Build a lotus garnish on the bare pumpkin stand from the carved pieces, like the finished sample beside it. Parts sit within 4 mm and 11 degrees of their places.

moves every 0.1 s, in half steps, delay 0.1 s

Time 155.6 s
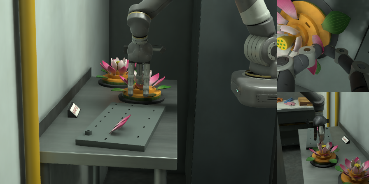C515 R508606712504593535491535407003t500486676i530615665m500512679r470608669e581481669

R499488494t500495500m500504500e507498492
R499478489i500505496m500504500r500508495
R498468474500498500500i500507494r500511492
R498464456502494499500r500512492
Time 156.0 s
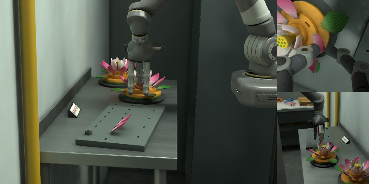C515 R507601708504594535492535407012t500481676i530618663m500516679r470615665e584480668

R499472427502482499500i500505496r500509493
R498484403502466499500i500505496
R498492389503454501500i500505496r500503497
R498496385501446502500
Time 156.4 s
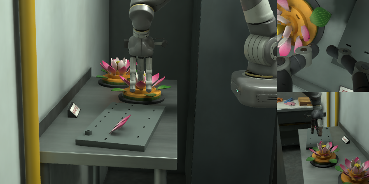C515 R506597689495593537514537408013t500481676i530623659m500517679r470623658e591477666

R499500384501442502500
R499500386503440501500
R499504386501440502500
R498504385501442502500
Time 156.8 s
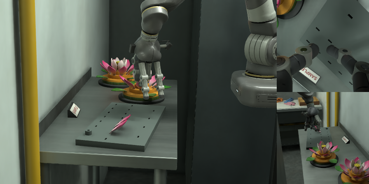C515 R506597663478592532553539424013t500481676i530624657m500517679r470624657e597475664

R499506386501442502500
R499510386498442501500
R498512389498442501500e503504479
R494514395499446503500
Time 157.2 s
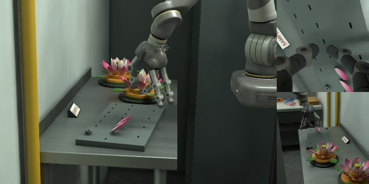C515 R505599640467592522577540451013t500481676i530624657m500517679r470624657e598476660

R494516404499456503500
R492518419499468503500
R492520439498480501500
R491524460
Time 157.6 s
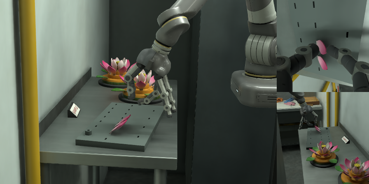C515 R503603619461591511588541477013t500481676i530624657m500517679r470624657e595479654

R490522480498498501500
R492518497
R495510503
hold
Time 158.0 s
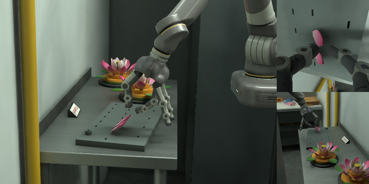C515 R502607616460591510588541478013t500481676i530624657m500517679r470624657e592481651

hold
hold
R496510502
R490520503
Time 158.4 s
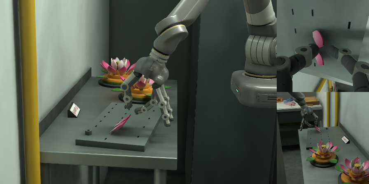C515 R501608616460591510588541478013t500481676i530624657m500517679r470624657e591481651

R487526505
R488526504t500505500m500495500
R492520502t500506500m500494500
R494512501t500506500m500494500
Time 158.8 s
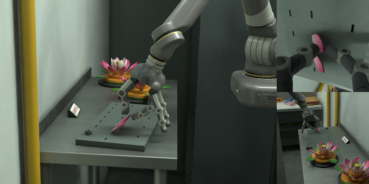C515 R499614617460591510588541478004t500485676i530624657m500513679r470624657e588483648

R498506501t500506499m500493499
Rt500502499m500497499
Rt500503498i500497503m500493497r500496503
Ri500494505r500494505
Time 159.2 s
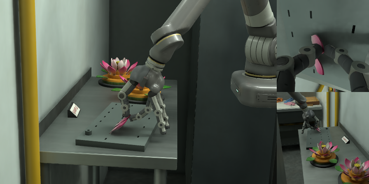C515 R499614617460591510588541478001t500486676i530624658m500511679r470623658e588484648

Rt500504498i500493506r500494505
R500498500i500494505r500495504
R500488500i500494504r500494505
R499474503t500504499i500496503r500494505
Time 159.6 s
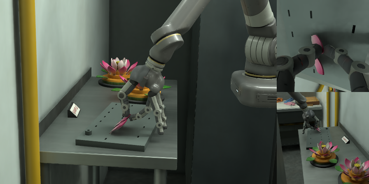C515 R499613617460591510588541478001t500487676i530616664m500511678r470616663e588483648

R505460513i500497502r500494505
R511452530500502500500i500495503r500494504
R519454560500508500500
R526462588499514498500
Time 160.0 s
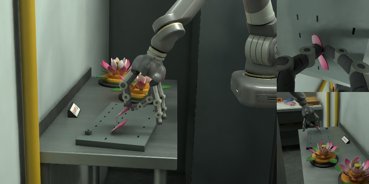C515 R502603627460591511587541474001t500487676i530609668m500511678r470609669e594478656

R533468604499520498500i500498501
R534472611501524497500
R536474612501526497500
R535476614501526497500
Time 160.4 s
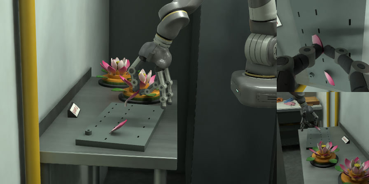C515 R508597648464592517583540461001t500487676i530608669m500511678r470608669e604473670

R535476614501526497500
R534478615501528497500
R534480615501528497500
R534482615501526497500
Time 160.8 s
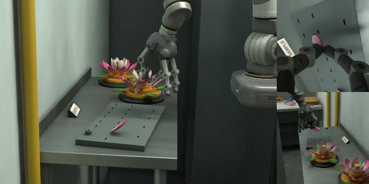C515 R517592677470592523573538443000t500487676i530608669m500511678r470608669e615470681

R534486615499526498500
R534488615499526498500
R533490613502524499500
R529496611502520499500e523502524
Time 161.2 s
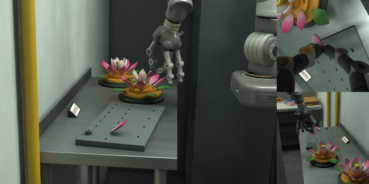C515 R524589699474593527563537432000t500487676i530608669m500511678r470608669e624470687

R518510594502514499500
R507526571502508499500
R496540545
R489544526
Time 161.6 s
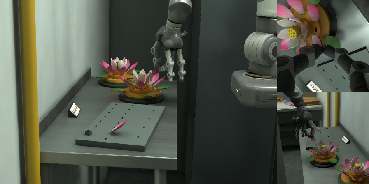C515 R526595715477593529558537427000t500487676i530608669m500511678r470608669e620470688

R489534514
R493522508
R497510504
hold
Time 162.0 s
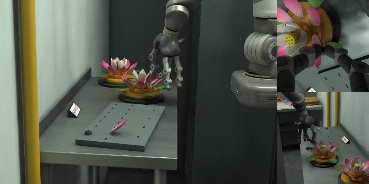C515 R525600717477593529558537428000t500487676i530608669m500511678r470608669e614470684

hold
hold
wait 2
R499500498
hold
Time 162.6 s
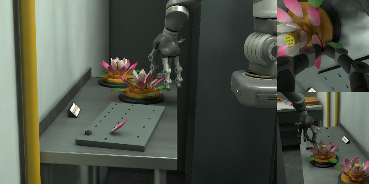C515 R525600717477593529558537428000t500487676i530608669m500511678r470608669e614470684

hold
hold
R500504500499498498500
R498510501498496496500
R498510501
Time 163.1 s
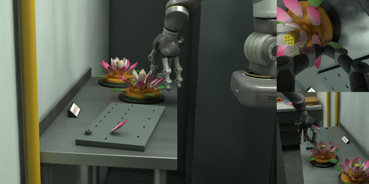C515 R524601717477593528559536428000t500487676i530608669m500511678r470608669e612471684

R501510502
R501512502
R500514500
R500510500
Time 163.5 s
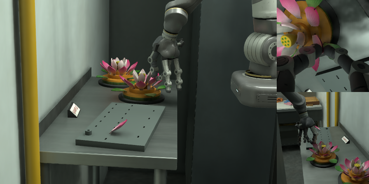C515 R524603718478593528560536428000t500487676i530608669m500511678r470608669e609471683

hold
hold
hold
R500506500
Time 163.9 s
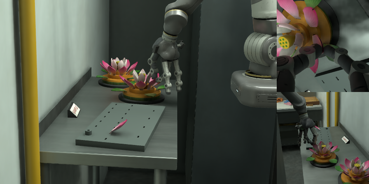C515 R524604718478593528560536428000t500487676i530608669m500511678r470608669e609471682

R500512500t500503499m500495498
Rt500501500m500498500
R501502497t500499500m500501500
Rt500498500m500502500
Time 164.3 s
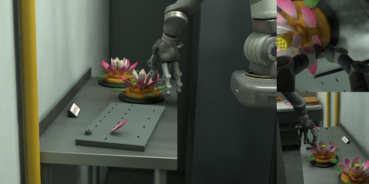C515 R525606717478593528560536428002t500486676i530608669m500511679r470608669e608471682

R501498497t500496500m500503500
R504488494t500495500m500504500
R507472492i500508495m500504500r500508495
R506452490i500512492r500512492
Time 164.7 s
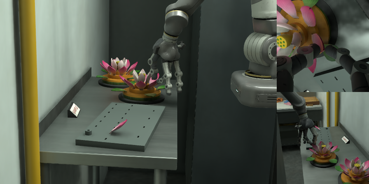C515 R526602716478593528560536428011t500482676i530612667m500516679r470613666e612471684

R500432491i500512491r500512491
R484412499i500509493r500508493
R469402509i500506495m500500499
R461406515r500503497
